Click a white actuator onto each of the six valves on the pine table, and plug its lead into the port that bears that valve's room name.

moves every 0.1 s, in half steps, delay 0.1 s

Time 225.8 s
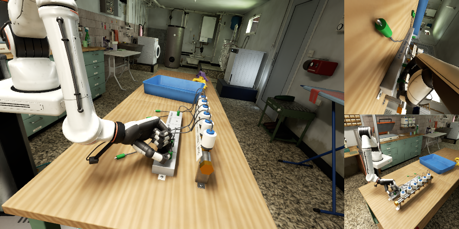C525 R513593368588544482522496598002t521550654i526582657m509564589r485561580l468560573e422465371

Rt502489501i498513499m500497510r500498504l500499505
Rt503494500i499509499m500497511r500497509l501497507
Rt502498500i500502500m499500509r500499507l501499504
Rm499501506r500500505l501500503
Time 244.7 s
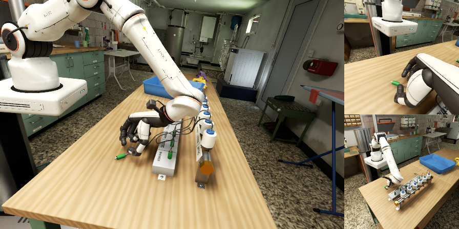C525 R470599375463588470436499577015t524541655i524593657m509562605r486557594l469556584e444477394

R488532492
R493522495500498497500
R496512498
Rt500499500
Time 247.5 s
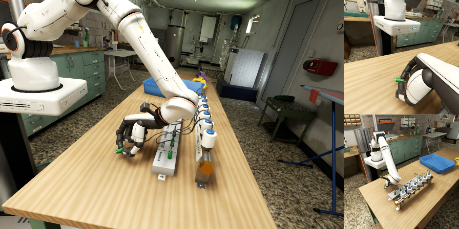C525 R468599373465590473437499578000t525551654i526582656m509564590r486561581l469559573e442475392

R508466517537530470500t501509496m500500499r500500499l500500499
R514468522540532467500t501510495i502490495
R515472526540532464500t502512494i502489494
R517476531540534464500t502514493i502487493
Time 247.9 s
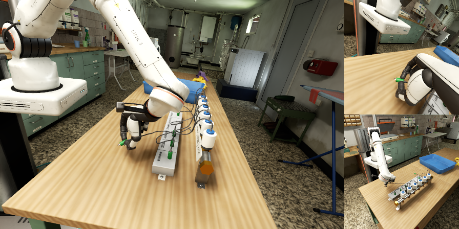C525 R471592378482598501453490588000t525552654i526581656m509564589r486561580l469559572e432465385

R517478534539536463500t502515492i502486492
R518480535536538462500t502517491i503484491
R521482538535540464500
R522484542532540464500
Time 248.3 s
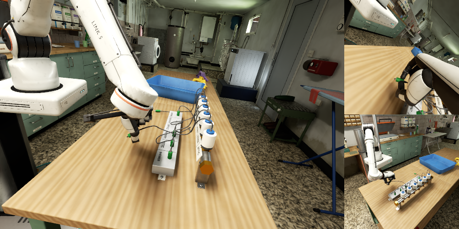C525 R478587388518593531475474593000t525553654i526581655m509564589r486561580l469559572e421458378

R524484545529544463500
R528484553523546463500
R532486557516548464500
R536488562506548465500
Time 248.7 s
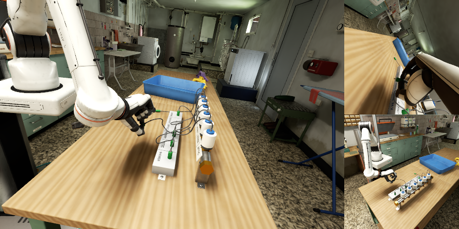C525 R485583397548580537494461592000t525553654i526581655m509564589r486561580l469559572e417455378

R540488566498546467500
R543490569486538469500
R544496571475532472500
R546500569469526474500
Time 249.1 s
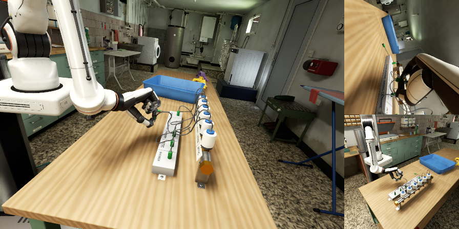C525 R496580410574566515515462591000t525553654i526581655m509564589r486561580l469559572e416450387

R549504567463522477500
R549512558459518481500
R540518542464512487500
R528518523476508492500
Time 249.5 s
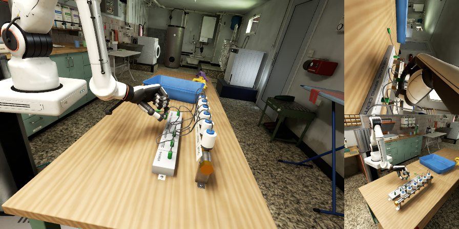C525 R507581421583553484527485595000t525553654i526581655m509564589r486561580l469559572e421448404

R514510509489504497500
R503504503
hold
Rt502513494i502488494m500500499r499501499
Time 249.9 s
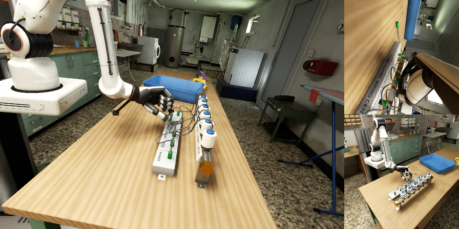C525 R511584424584548475531495595000t525553654i526581655m509564589r486561580l469559572e424449410

Rt502509496i501492496m500501498r499501498l500501499
Rt502508497i501493497m500500499
Rl501500500
Ri501493497r500500501
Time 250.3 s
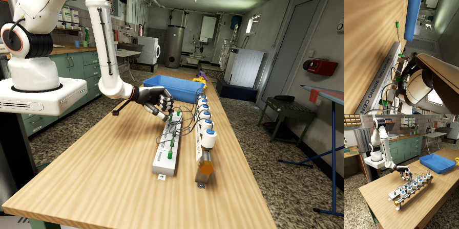C525 R511584424584548476530495595000t525552654i526581656m509564588r485562578l468560571e424449410

R500502500499500499500
R500518500497500494500
R503530497496500493500
R513526496t501509496i501492496m500500501
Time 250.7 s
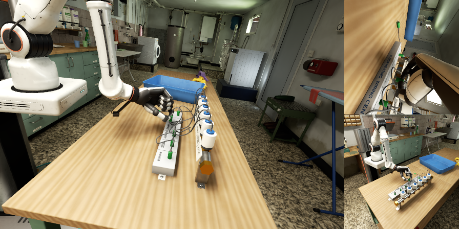C525 R512585424585546475530495595000t525552654i526581656m509564588r486561579l469560572e426451410

R523514496497500497500t501508496
R527504497i501493497
R524502497
R517502498
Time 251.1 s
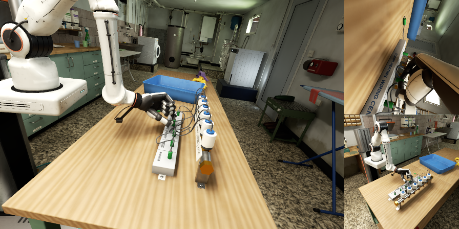C525 R517589423586543474530496595000t525552654i526581656m509564589r486561579l469560572e432457409

R507504499
R501508499
R499510499
Ri501492496
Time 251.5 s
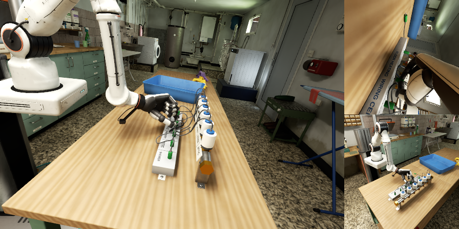C525 R519590423586544474530496595000t525553654i526581656m509564589r486561579l469560572e433458409

R497506500t502510495i502490495
Rt502512494i502488494
Rt503514493i503487493
Rt504516492i503485492
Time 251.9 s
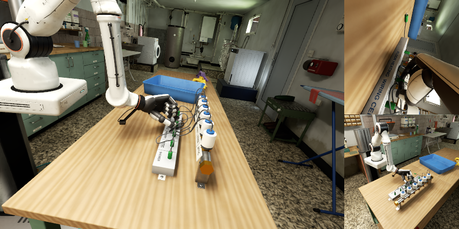C525 R519591423586543474530496595000t524553654i526581656m509564589r486561579l469560572e434458409

Rt504517491i503483491
hold
hold
hold
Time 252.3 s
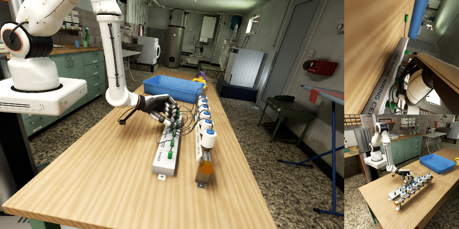C525 R519591423586544474530496595000t524553654i526581656m509564589r486561579l469560572e434458409

hold
R501496501
R505490503
R516490509501500499500
R526494511t503516492i503486492
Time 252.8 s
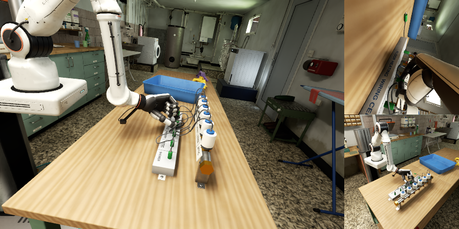C525 R521590424586544475530496595000t525553654i526580656m509564589r486561579l469560572e433458410

R530498513t502512494i502490494m500500499r500501499
R526496511t501508497i501493497l500500499
R501496501r500500499
R474494489l501500500
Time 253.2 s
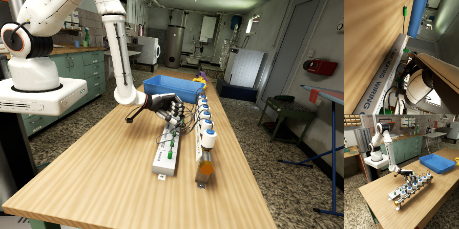C525 R526590426586544474530496595000t525552654i526581656m509564588r486562579l468560571e434459412

R461494484t502508496m500500501
R465496485t502509496i502492496l501500501
R478498490t502511495i502490495
Rt502510495i502491495
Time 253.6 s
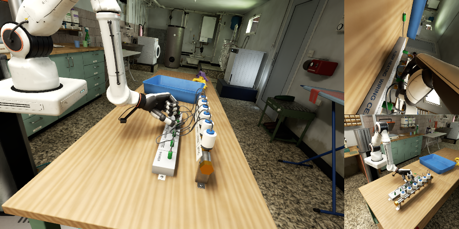C525 R519589423586544475530495595000t525552654i526581656m509564589r486561579l469560572e432457409

Rt502508496i501493496
hold
hold
Rt501508496
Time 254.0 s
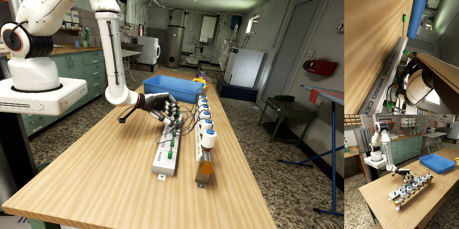C525 R519589423586544475530496595000t525552654i526581656m509564589r486562579l469560572e432457409

hold
R497500500496500498500
R497502500492500494500
R496506501491500492500
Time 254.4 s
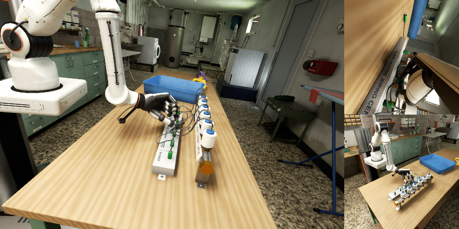C525 R519589423587542474530497595000t525552654i526581656m509564589r486562579l469560572e432457409

R497508500
R497508500497500497500
R497510500
R497510500t502509496i502492496
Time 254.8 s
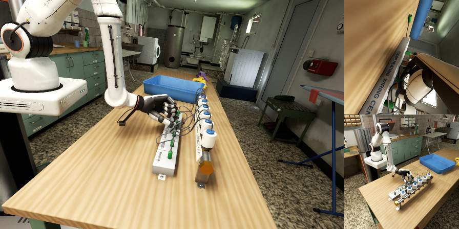C525 R518591423588538472530500595000t524553654i526581656m509564589r486562579l469560572e435460410

Rt503510495i502490495
Rt503512494i502488494
Rt503514493i502487493
Rt504516492i503485492
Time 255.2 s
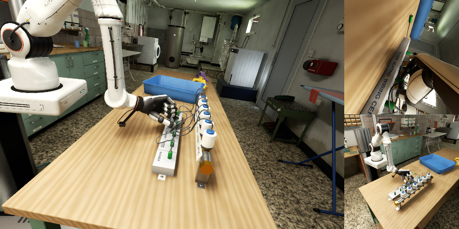C525 R518591423588538472530500595000t524553654i526581656m509564589r486562579l469560572e435460410

Rt504518491i503484491
hold
Rt505525486i505477485r500500501
R499506499t506527484i506475484
R499510499t506528484i506474483
R497512500
R497514500
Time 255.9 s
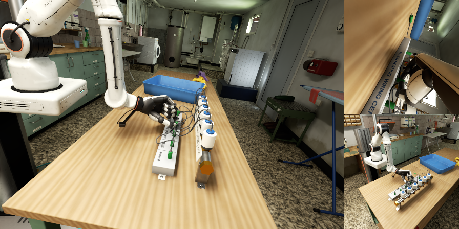C525 R518591423588538472530500595000t524553654i526581656m509564589r486561580l469560572e435460410

R497518500
R497520500r499500499
R497520500t505527484
R499518501
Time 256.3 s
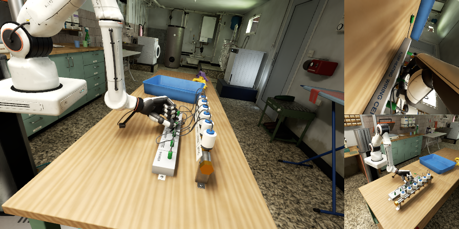C525 R518593423588538472530500595000t523553654i526581656m509564589r486561580l469560572e437462410

R497518500
R497518500
hold
R499514501
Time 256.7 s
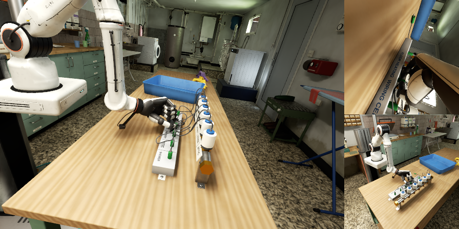C525 R518594423589537472530500595000t522553653i526581656m509564589r485561579l469560572e437463409

R499508501
R499506501
R499506501499500501500
hold
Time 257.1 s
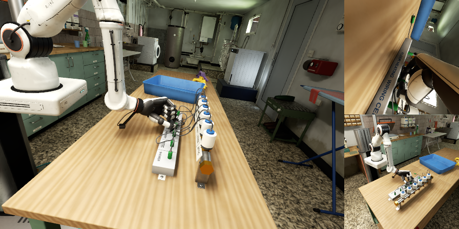C525 R518594423588538472530500595000t522553653i526581656m509564589r485561579l469560572e437462410

hold
R499502501t507527485
R499500501t505518490i504482488m500499504r500499502l501499502
Rt504501498i501498496m500497510r500498506l502497507
Rt503489501i499510500m500499509r501495510l501497508
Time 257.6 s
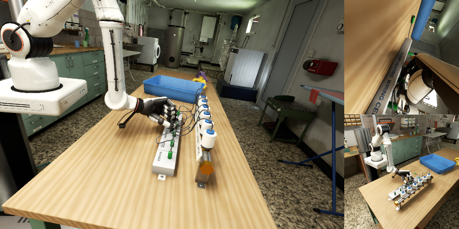C525 R518593423588538472530500595000t522553654i526581656m509564590r485561580l469559572e437462410

Rt502487502i498512501m500500506r501497510
Rt500487503i498512502m500500503r500499507
Rt499495501i499504501m500500503r500500503l501500502
Rt500500499m500500506r500500502l500500502
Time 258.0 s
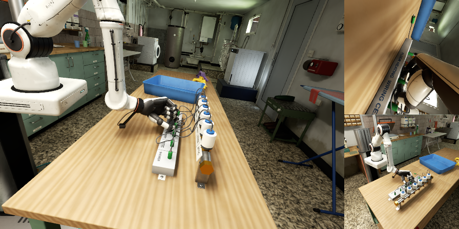C525 R519594423588538472530501595015t524541655i524592656m509562600r486557591l469556580e437462410

Ri500499500l500500502
R494496500r500500501l500500502
R476488506l501500502
R454478514503500500500
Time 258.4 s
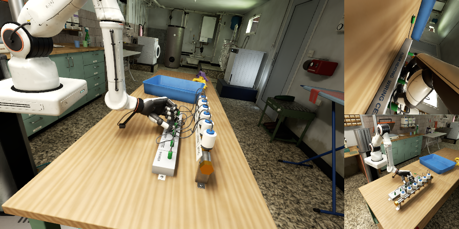C525 R518593423588538472530501595015t524541654i524593657m509562605r486557593l469556583e436461410

R446462527520496504500l501499501
R453454534538492512500
R465458539549486518500
R476468545554482521500
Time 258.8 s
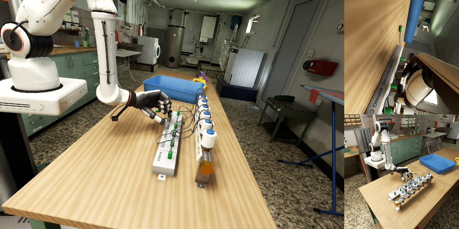C525 R508587429587545480528488595015t524541654i524593657m509562605r486557594l470555584e430455410

R484478549552478526500
R490484552549474528500
R494488553545470532500
R495492555540466536500
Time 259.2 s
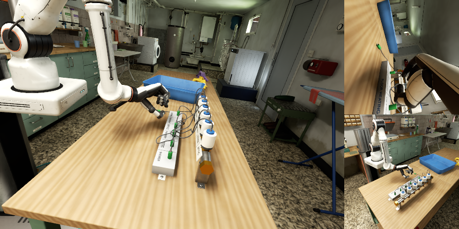C525 R503582443575564518518454587015t524541654i524593657m509562605r486557594l470555584e428453405

R500494557533464540500
R501498558524460542500
R501502558515456543500
R501504558506456543500
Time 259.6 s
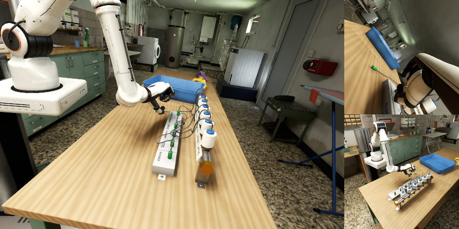C525 R502582456548574547512441580015t524541654i524593657m509562605r486557594l470555584e432457405

R502504560495456542500
R502506560485456540500
R504508558478460538500
R502510557468466536500
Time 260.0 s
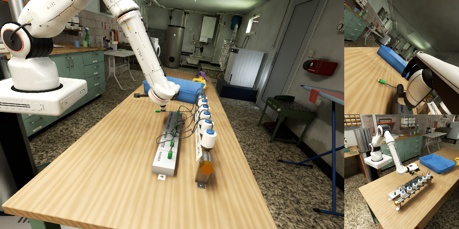C525 R500584470505584554503446584015t524541654i524593657m509562605r486557594l470555584e439465411

R502512557460470533500
R501516555456476529500
R499520547453482523500
R496524538454488517500
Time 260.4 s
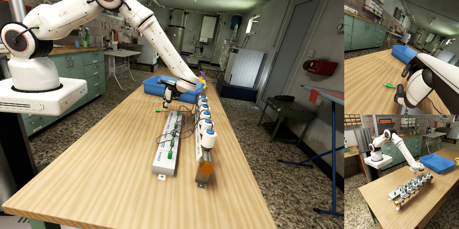C525 R498589482468593521491476597015t524541654i524593657m509562605r486557594l470555584e446476428

R496522525462494512500
R496520514474498507500
R498510504489500502500
R497502500497502500500
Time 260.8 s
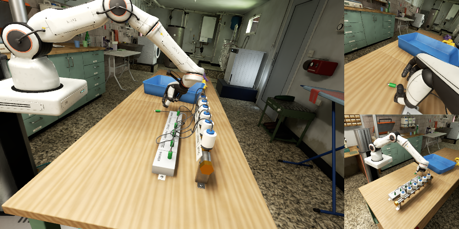C525 R497594485459591495487500599015t524541654i524593657m509562605r486557594l470555584e448482435

hold
hold
hold
hold
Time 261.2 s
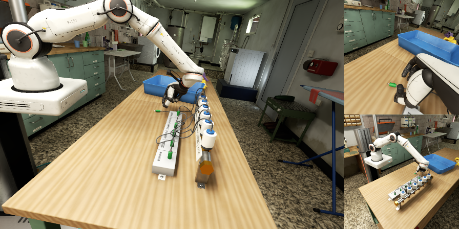C525 R497594485459591495488500599015t524541654i524593657m509562605r486557594l470555584e447481435

hold
R500496497
hold
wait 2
R486522494
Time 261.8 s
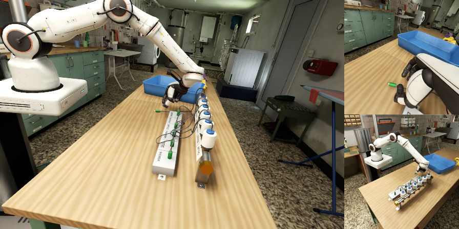C525 R497594485460591495488500599015t524541654i524593657m509562605r486557594l470555584e447481435

R475544490500502500500
R475550490
R481542493
R486534496
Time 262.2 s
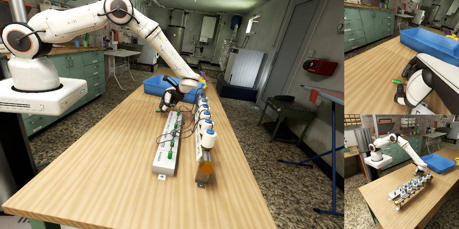C525 R493604484459591496489500599015t524541654i524593657m509562605r486557594l470555584e448483435

R490524498
R493510498
R495506497
Rt500500501
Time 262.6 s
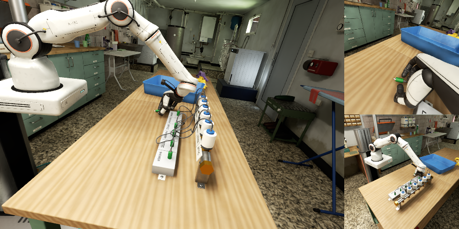C525 R492607484460591496489500599015t525541654i524592656m509562605r486557594l470555584e449484435

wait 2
R496502498
Rt499502501i500498501
Rt500504501i501496501
hold
R496502498i500495500
Rt499502500i500495500
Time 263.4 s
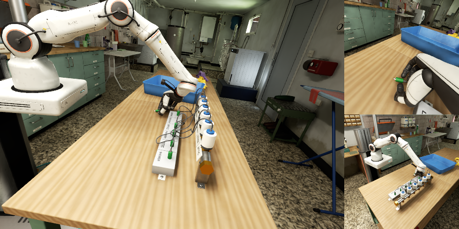C525 R492607484460591496489500599010t525544655i525589656m509562605r486557594l470555584e449484435

Rt499502500i500495500
Rt499503500i500495500
Rt499503500i500495500
Rt499503500i500495500
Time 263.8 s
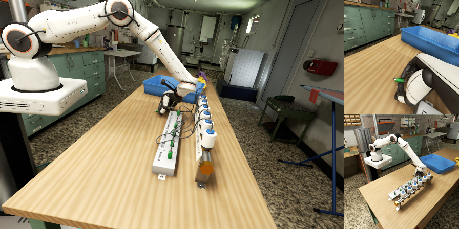C525 R492607483460591495489500599005t525546654i525583656m509562605r486557594l470555584e448484435

Rt500504500i501495500
Rt500501499i500499499
Rt500504498i501496497m500500497r500501497l500501497
Rt500507497i501494496m500499495r500500496l501500496
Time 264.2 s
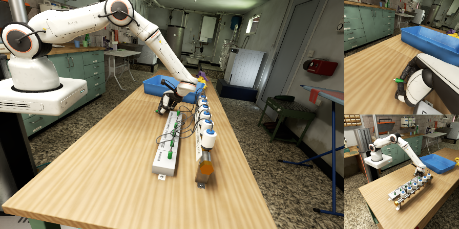C525 R492607484460591495489500599001t525548654i526580657m509562605r486557594l470555584e448484435

Ri501493496r500500496l501501496
Rt500508498i501492497m500500495r500500496l501501496
Rm500500495r500500496
Rr500501496l500501497
